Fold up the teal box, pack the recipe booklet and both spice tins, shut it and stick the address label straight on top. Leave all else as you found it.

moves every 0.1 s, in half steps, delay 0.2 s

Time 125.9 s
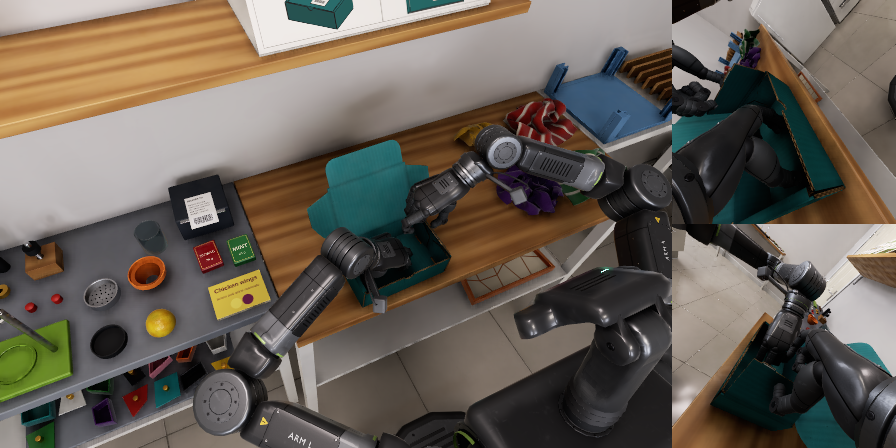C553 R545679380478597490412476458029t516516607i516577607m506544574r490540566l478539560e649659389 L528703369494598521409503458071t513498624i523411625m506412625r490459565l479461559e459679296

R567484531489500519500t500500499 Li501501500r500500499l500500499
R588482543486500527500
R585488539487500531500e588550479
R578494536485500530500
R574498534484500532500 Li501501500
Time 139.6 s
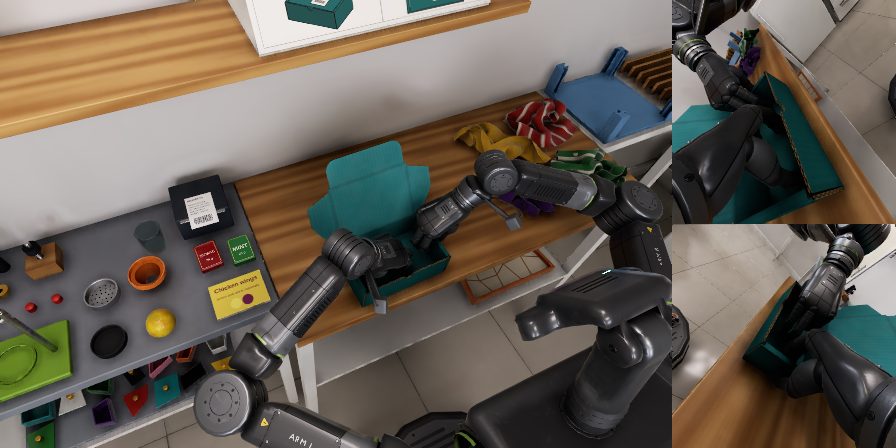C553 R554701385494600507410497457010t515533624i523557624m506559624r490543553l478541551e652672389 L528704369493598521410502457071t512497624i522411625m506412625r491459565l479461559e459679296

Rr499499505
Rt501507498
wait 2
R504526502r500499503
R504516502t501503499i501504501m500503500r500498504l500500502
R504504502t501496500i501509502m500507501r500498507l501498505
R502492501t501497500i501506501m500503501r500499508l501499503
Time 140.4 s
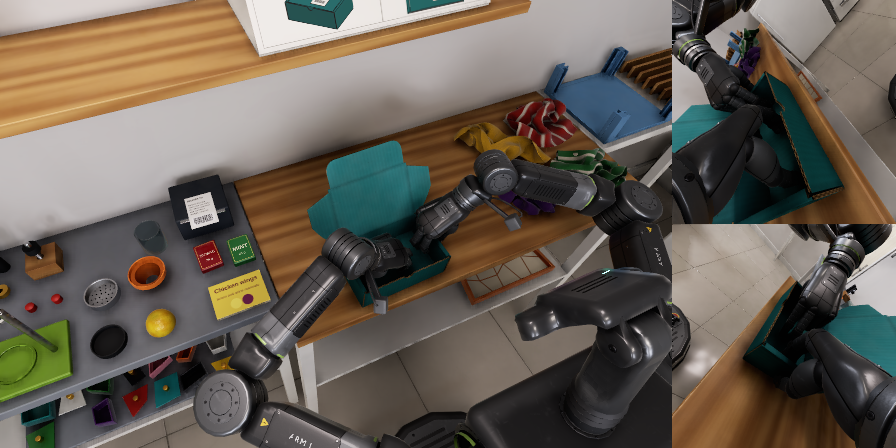C553 R554700385495600506410498457010t514533624i523558624m506560624r490542554l478541553e652672389 L528704369493598521410502457071t512497624i522411625m506412625r491459565l479461559e459679296

R502472501t500491500i500508500m500507501r500499508l500499502
R500452500t500488500i500511500m500510500l500500502
R500434500t500488500i500512500m500512500e492462499
R501432498m500508500r500500502
R501450498r500500502l501500501
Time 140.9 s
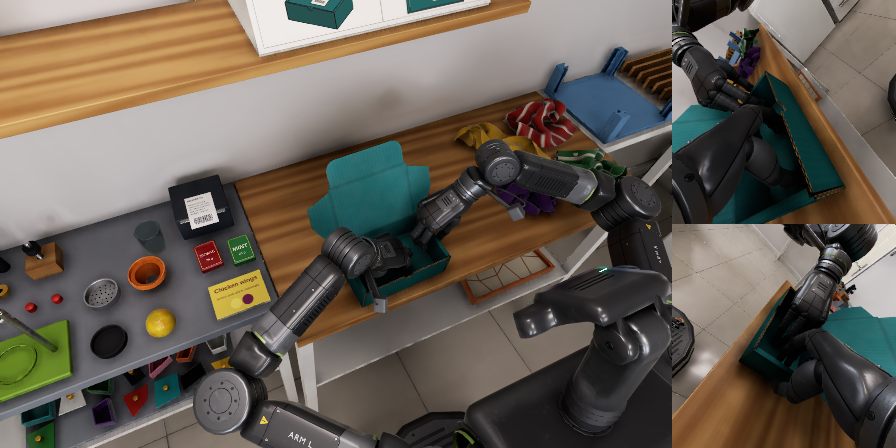C553 R555692385496600504409498458037t515521624i524573625m506573625r490540564l478540558e650668389 L527703369493598521409502458071t513498624i523411625m506412625r491459565l479461559e459679296

Rr500500502
Rl501500501
Rl500499501
hold
R500500500
hold
R502500501
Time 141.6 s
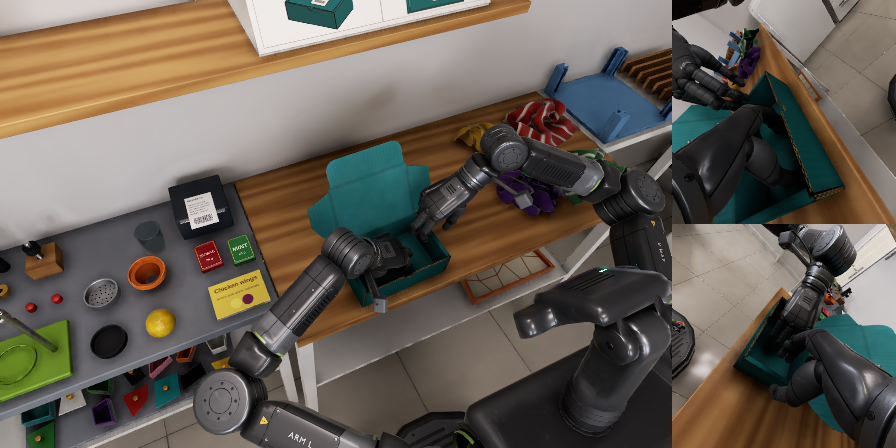C553 R555686385496600504409498458044t515517624i524576625m506577625r490540566l478539560e649664389 L527703369493598521409502458071t513498624i523411625m506412625r491459565l479461559e459679296

R502502501
hold
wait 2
R508494506491512505500t500499500i500501500m500501500 L502502501
R517490512484526511500t500497500i500502500m500502500 L507486503t502498500i501500501m500499500
R521486516478534515500m500502500 L526482505t502500500i501499501m500498500
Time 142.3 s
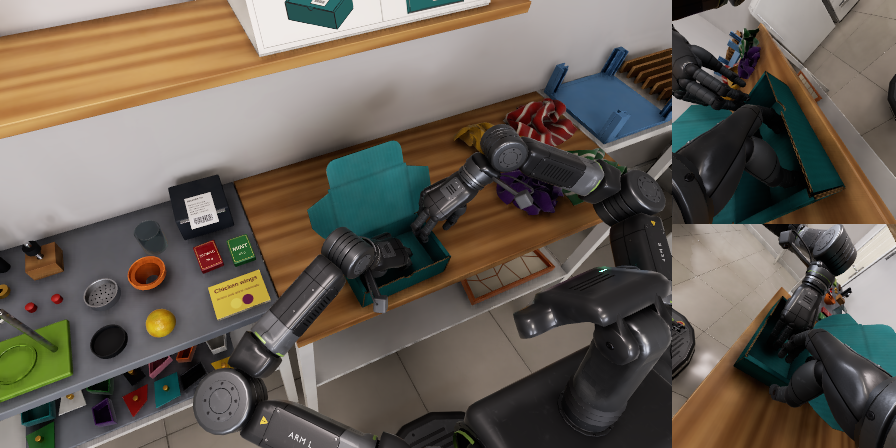C553 R555686385496600502409497459044t515517624i524577625m506577625r490540566l478539560e650665389 L527703369493598520409502458071t513497624i523411625m506412625r491459565l479461559e459679297

R522484514478534515500i500502500m500502500 L547482503t501502500i500497500m500497500r499500501l500500501
R519482517477532514500t500498500i500502500m500502500 L550494495t500503500m500497500
R515484520478532515500t500498500i500503500m500502500 L541504491
R510484522478534515500t500498500m500502500 L523516488
R508484523478534515500t500498500i500502500m500502500 L511522490
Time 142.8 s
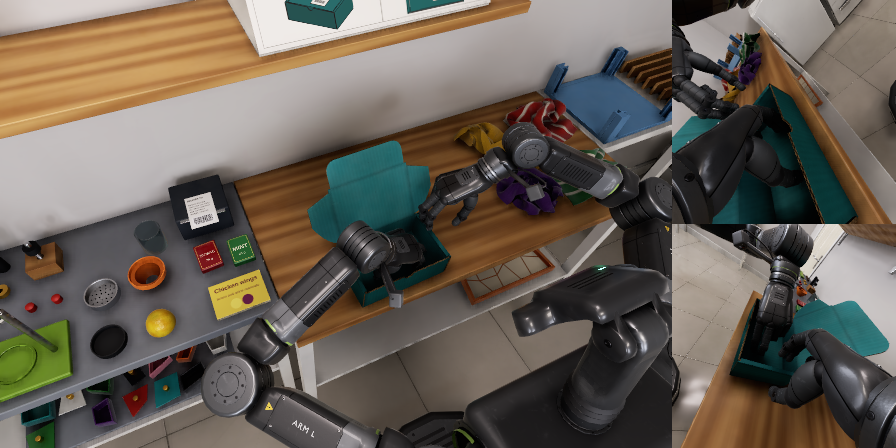C553 R559682390482598487403481488051t515514624i524580625m506580625r490540566l478539560e661668387 L536701370493598520409502458075t515498624i524408625m506408625r490459566l478461560e462677302

R504482526478532515500t500498500i500502500m500502500e531504489 L502526494
R503482528478532515500t500498500i500502500m500502500 L500526496
R503482529477534514500t500497500i500502500m500502500 L497528497
R500484530477534514500i500502500m500502500 L496528498t502499500
R496482533477532514500t500497500i500502500m500503500 Lt503499501i501499501
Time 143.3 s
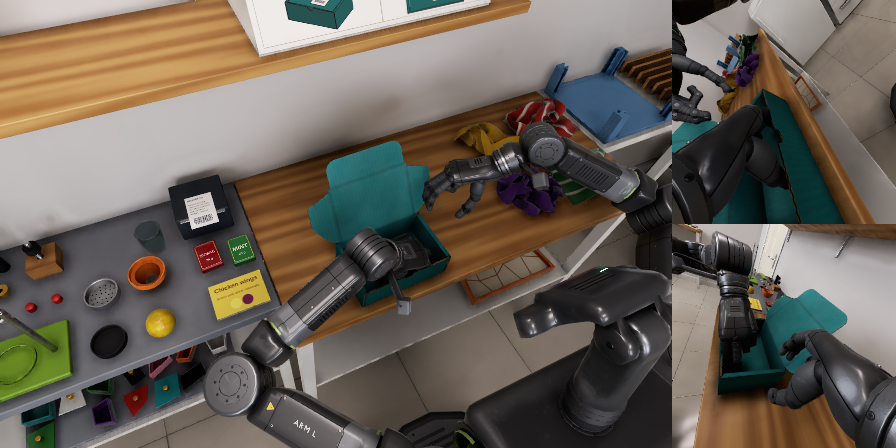C553 R560677395465591477407470520057t515511624i524583625m506583625r490540566l478539560e669670384 L538704368493598521409503458076t513499624i523408625m506408625r490459566l478461560e462679302

R495480533478532515500i500502500 Lt504499501i502499501
R495480533478534515500t500498500i500503500m500503500
R495480533479532513500t500498500 Lt505498501
R490476539482530512500t500498500i500502500m500502500 Li502498500
R485470550483526510500e489486504 Lt505498501
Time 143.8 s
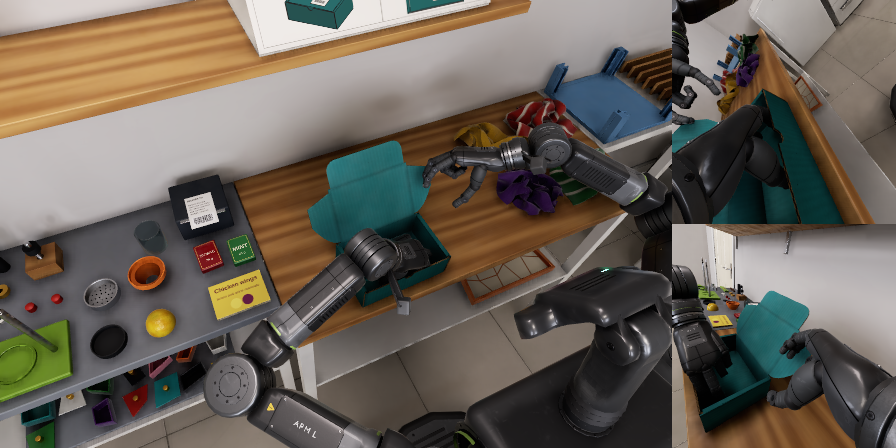C553 R559672403448581472421466551064t515508624i524586625m506587625r490540566l478539560e672670383 L538703368494598521409503458076t513500624i523409626m506408625r490459566l478461560e462679302

R473464567488518508500e463482515 Lt506498501
R461460579e438482523 Li502497500
R446468559e428484526 Lt506497500
R437482525e435484520 Lt503497500i501500500m500501500e496508494
R430496496503500499500 Lt502493501i500503500m500504500r500500498l501500498
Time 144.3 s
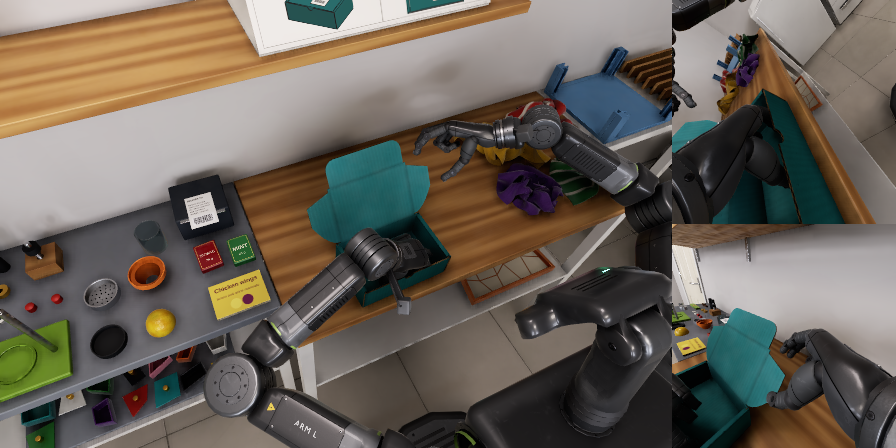C553 R551664419440575472430467563066t515507624i524587625m506588625r490540566l478539560e662667386 L538703369493598521409503458076t514499625i524409626m506408625r490459566l478461560e462679302

R429500482 Lt502491501i500504500r500500497
R430504474 Lt502493501i500503500m500502500l501500497
R434506476 Lt502495500i501502500m500499500r500500497
R455504483 Li501501500m500498500r500500497l500500498
Lt502497500r500499498l500499498
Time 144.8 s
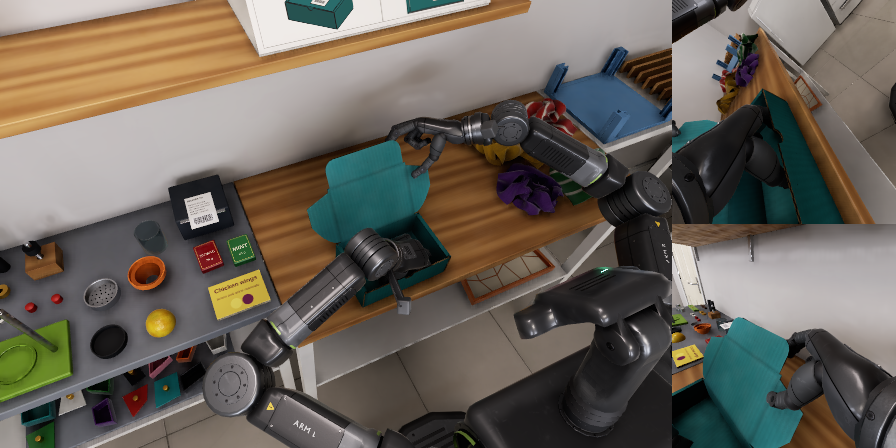C553 R534665415440576473430467563066t515507624i524587625m506588625r490540566l478539560e649664389 L538704368493598520409502458075t513499624i523408625m506411625r490460563l479461557e462678302

Lt502497501m500498500r500499500l500499500
Lt502498501i501501501r500500501
Lr500500502l500500502
R498502499 Lt502498501
Re502492496 L496530500r500500502e500510491
R500504500e503486493 Ll501501501e502504486
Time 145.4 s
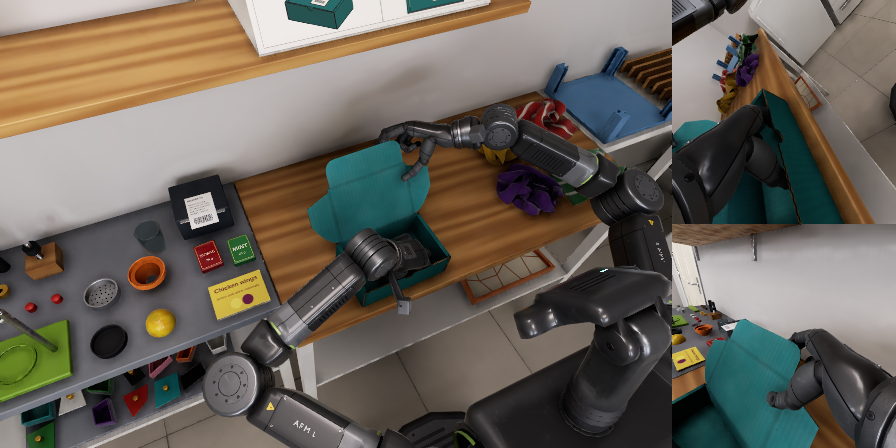C553 R532665415440576473430467563066t515507624i524587625m506588625r490540566l478539560e648664389 L538703368493598520409503458076t513499624i523408625m506409625r490459563l478460557e462678302

Re503480488 L496532500e504496480
Re501480487 Le505492478
Re499478487 Lr500500501e508488477
Re500478485 Lt502498500e508486477
R499500502e500476485 Le508486477
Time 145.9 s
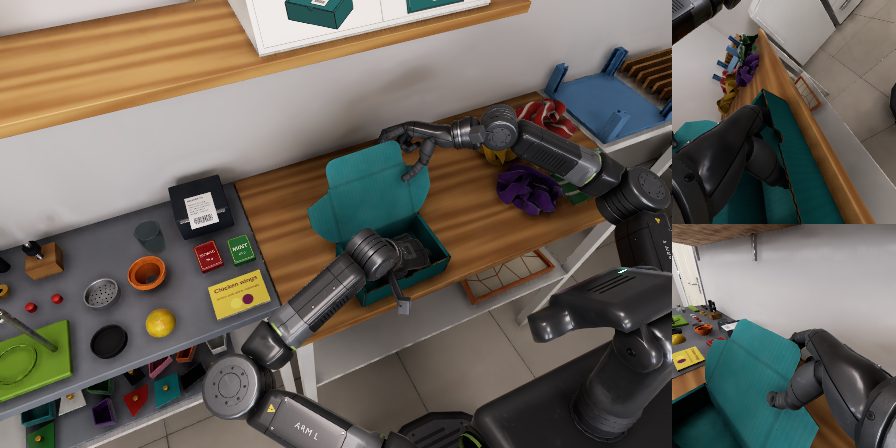C553 R532665414440576473430467563066t515507624i524587625m506588625r490540566l478539560e648659387 L538703369493598521409503458076t513500624i523409625m506409625r490459564l479461558e463674299

Re499476487 L496530498e509486480
R500500500e499478487 Le508488482
R500498500e500482489 L496528498e506492485
R500498500e499488493 Le505498489
Re500494496
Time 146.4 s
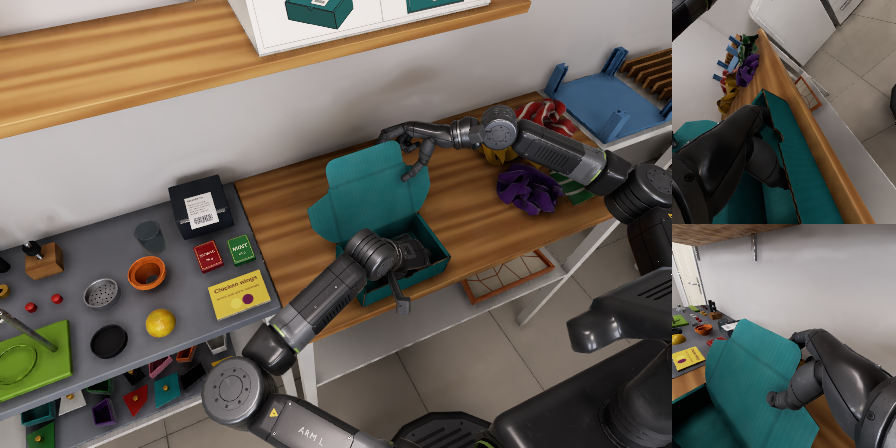C553 R532665414440576473430467563066t515507624i524587625m506588625r490540566l478539560e648654384 L538703369494598521409503458076t513500624i523409625m506409625r490459565l479461558e465667295

Ll500500501
hold
hold
hold
R501496498509494508500t500501500i500499500
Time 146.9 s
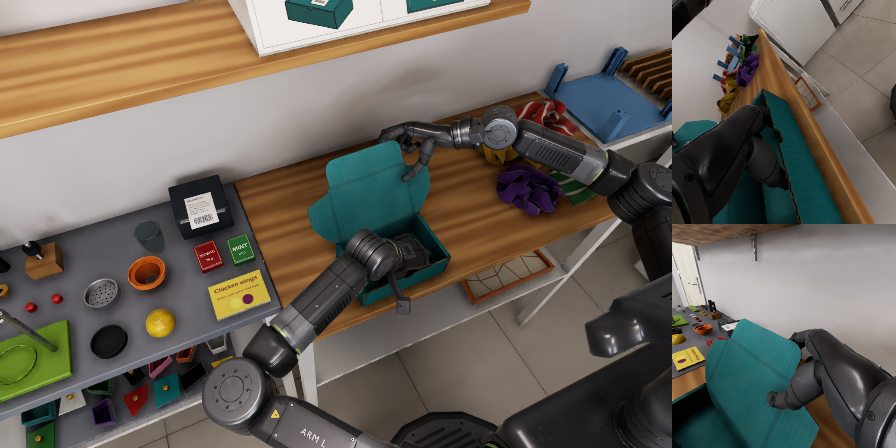C553 R532665414440576473430467563066t515507624i524587625m506588625r490540566l478539560e648653383 L538703368494598521409503458076t513500624i523409625m506409625r490459565l479461559e466666295

R502496496519490517500t500502500i500498500m500498500
R504498495523488523500t501505500i499497500
R504498495523486523500t501511500i499494500m500495500r500500497l501501498
R503498497523486523500t501517499i499491500m500492499
R503498497524488521500t500517499r500500497l501501497
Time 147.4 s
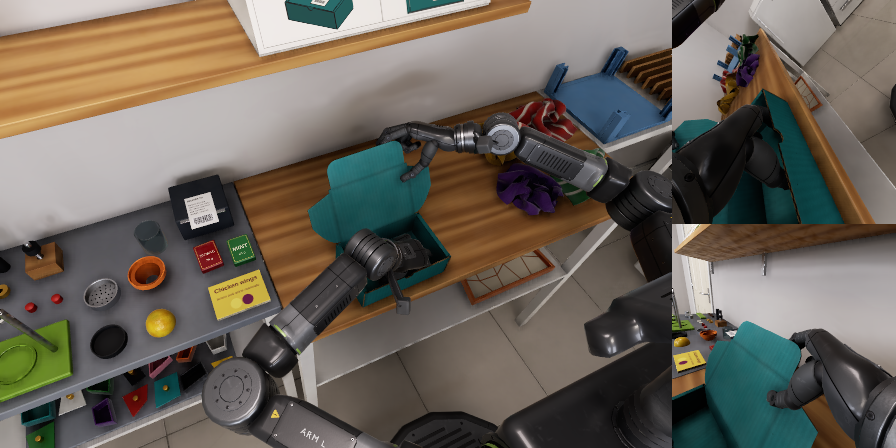C553 R532664414433571478431450552061t516509624i523585625m506585625r490540565l478539559e651661383 L538703368494598521409503458076t513500624i523409625m506409625r490459565l479461559e466666295

R503500499515492515500i500492500m500494499r500500497l501500497
Rt496509499
R498502504t495505499i501495500m500499500r500500497l500500498
Rt495502500i501497500m500501501r500500497l500500498
Rt494501500i501498500m500502501r500501498l500501498
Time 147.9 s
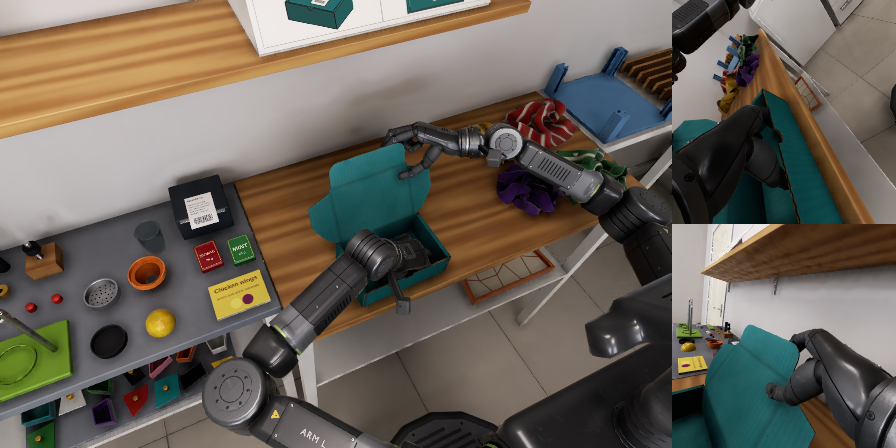C553 R532663413427566481433439542047t521517624i523580625m506577624r490540560l479540555e651668382 L538703368494598521409503458076t513500624i523409625m506409625r490459565l479461559e466666295

R501500498508498506500t494500500i500499500m500502501r500502500l500501500
R504498491520494513500m500502500r500501502l500500502
R508496486530490522500t494499500
R509498484534488523500t494498500i501501500m500502500r500500502l501499502
R509498484534486523500t493496500i501502500m500502500r500500502l501499503
R508500482537484520500m500502500r500500502l501499503e486560483
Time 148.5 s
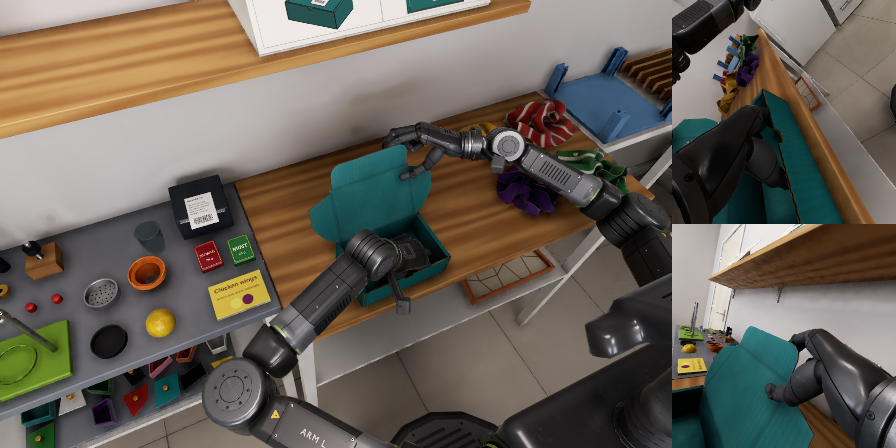C553 R533662411422561486438428531050t522515625i523580625m506580625r490541561l478540555e652676380 L538704368494598521409503458076t513500624i523409625m506409625r490459565l479461559e466666295

R508502482537482520500t491496500i501500500m500501500r500500502e481554483
R508504482536480518500t489495499r500500502l500500502
R507506483537480516500t490497500i501497500m500498500r500500502
R504506486538482512500t489496500
R503508488538482508500t492498500i501499500m500499500r500499501
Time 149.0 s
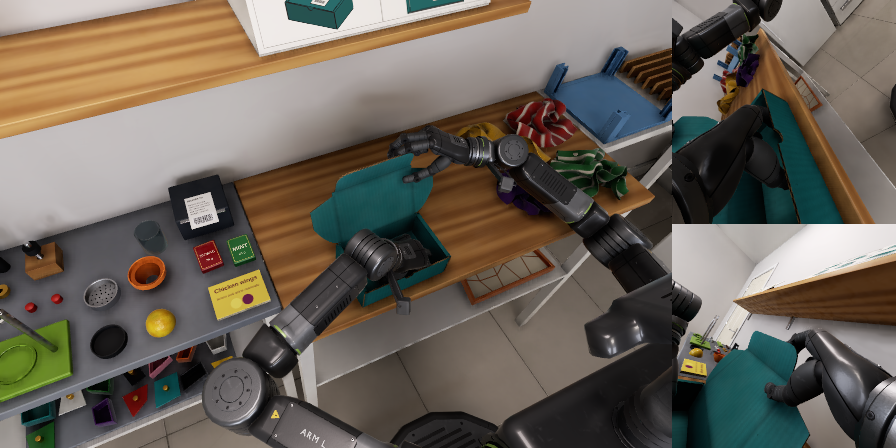C553 R536660406415552490448414501050t522517624i523582625m506582625r490541564l479539559e648688376 L538704368494598521409503458076t513500624i523408625m506409625r490459565l479461559e466666295

R502510490540482504500t493506500i501496500m500497500r500499500l500500499
R502512490541482500500t494516497i501491499m500492498r500500497l500500497
R501512492541484496500t496525494i500485499m500487497
R499512493543486492500t497525492i500483498m499488497r500500497l501501497
R497516492542488490500t499517494i500481497m499489497r500500497l501501497
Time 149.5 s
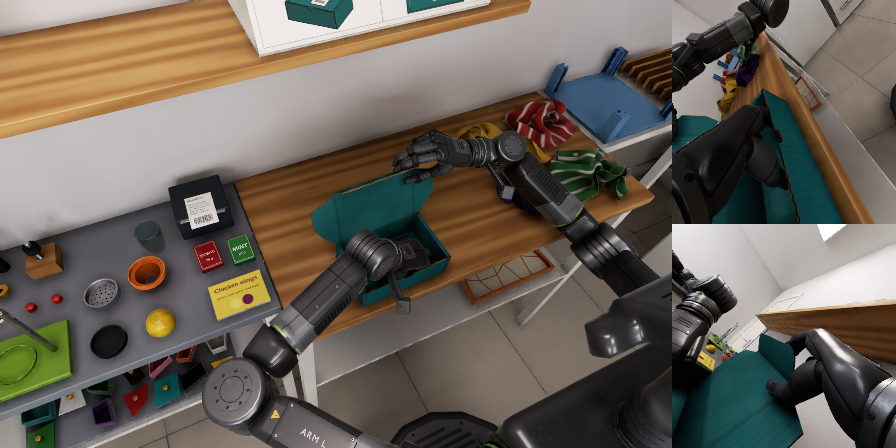C553 R537661404413550495454417467035t520528623i522581625m506575624r490540564l479539558e643689376 L538703368494598521409503458076t513500624i523409625m506409625r490459565l479461559e466666295

R499516493533490490500t497479506i501496501m500505503r500500502l500500502
Rt496471507i502496500r500499503l500499504
Rt496470505
Rt497480502i502496500r500500502
Rt497486501
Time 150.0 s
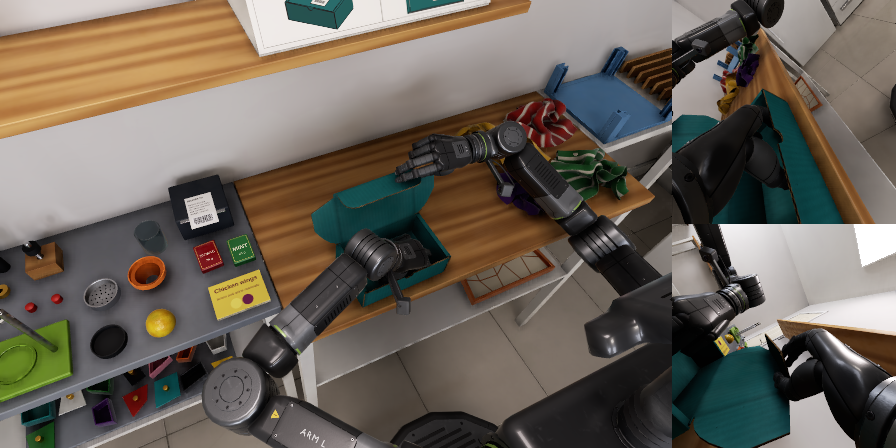C553 R537663403416554501454430445031t517527624i523575626m506572625r491540564l479539559e642686377 L538704368494598521409503458076t513500624i523409625m506409625r490459565l479461559e466666295

R499500502500500500500 L499500502500500500500
Rt498494500
Rt498497500 Li501500500
Rt498499500i501498499
Rt498500500
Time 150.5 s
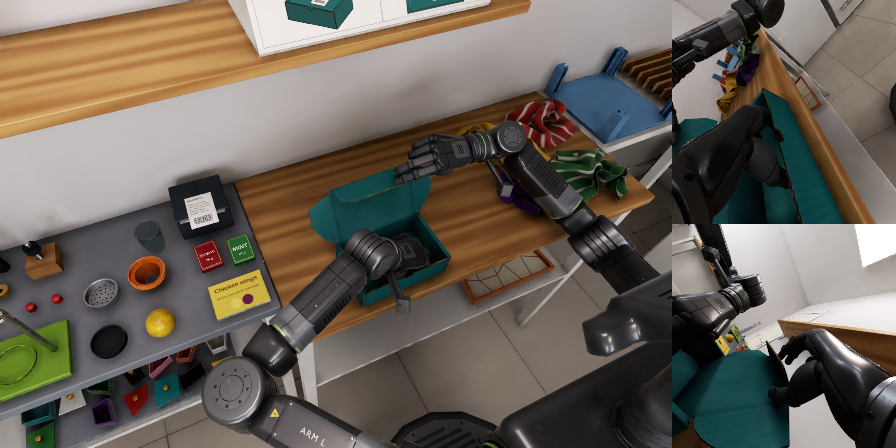C553 R537663403416554501454430446044t515514625i524573626m506573625r491540565l479539560e642686377 L537703369494598520410503457076t515499624i524408626m506409625r490459565l479461559e466666295

Rt498502500
R502502496t498503500 L499506497
R501504494502498496500t498503500 L497518497
R501504492t500503500i500498500 L497528497
R501504494t501504500 L495530496498502499500
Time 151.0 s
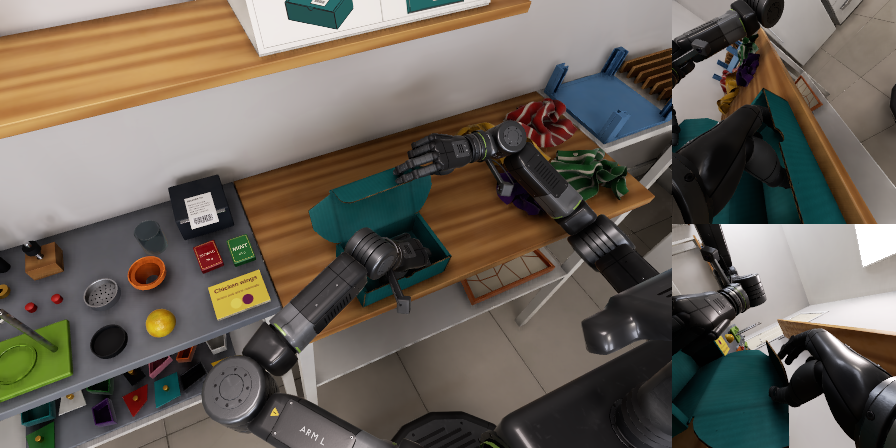C553 R537663403416554502454430445042t514516625i525573625m506573625r491540565l479539560e642686377 L538703369493598521409503458075t514499624i524408625m506409625r490459565l479461559e466666295

Ri499498500
hold
hold
R497500501487504501500
R497496503474510504500t501498500i500499500m500502500
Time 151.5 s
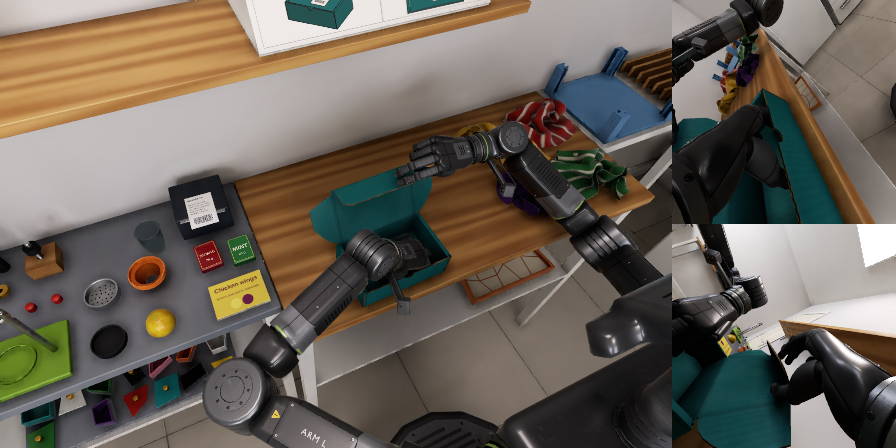C553 R538663402416555501454431445038t514520625i524574625m506573625r491540565l479539560e642686377 L538704368493598521409503458076t513499624i523408625m506409625r490459565l479461559e466666295

R498492506466512507500t501496500i500502500m500504500
R498492506464512508500t501498500i500501500m500502500
R498492506463514506500t500496500i500505500m500505500
R496494505463514504500t500499500i500502500m500501500
R495494507467518501500t500495500i500506500m500505500
